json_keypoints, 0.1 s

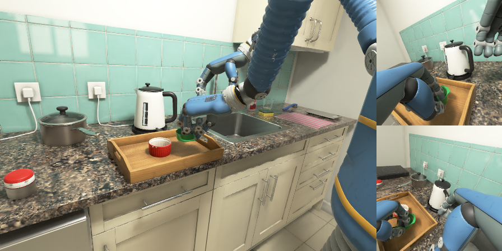R 609 -382 218, 9 32 -94, 97 -26 0, 106, tips 26 9 198, 37 141 200, 7 141 200, -22 142 194. L 665 -223 89, 21 -31 -93, -98 -3 -21, 2, tips 26 -60 197, 41 -88 199, 11 -88 199, -19 -69 90. Camera 560 548 380, 16 -93 -32, -98 -19 7
{"right": {"points": [598.7, -420.5, 331.2, 548.7, -365.5, 218.0, 670.0, -398.2, 218.2], "thumb": [26.3, 9.2, 198.2], "index": [37.2, 140.6, 199.8], "middle": [7.1, 140.8, 199.7], "ring": [-21.8, 141.9, 193.8]}, "left": {"points": [640.1, -186.1, 199.8, 654.5, -223.7, 86.2, 676.1, -223.0, 90.8], "thumb": [26.4, -60.0, 197.2], "index": [40.8, -88.3, 199.3], "middle": [10.9, -87.7, 198.9], "ring": [-19.3, -69.2, 89.6]}}

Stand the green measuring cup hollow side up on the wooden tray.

{"right": {"points": [599.3, -420.3, 331.0, 548.9, -365.3, 217.8, 670.7, -397.9, 218.0], "thumb": [26.4, 9.3, 198.2], "index": [37.1, 140.8, 199.8], "middle": [7.2, 141.4, 199.7], "ring": [-21.8, 142.1, 193.8]}, "left": {"points": [638.0, -188.7, 167.7, 655.6, -226.1, 54.6, 675.1, -224.5, 58.9], "thumb": [28.5, -80.3, 190.2], "index": [39.1, -78.1, 195.4], "middle": [10.1, -78.5, 194.7], "ring": [-19.3, -69.3, 89.5]}}
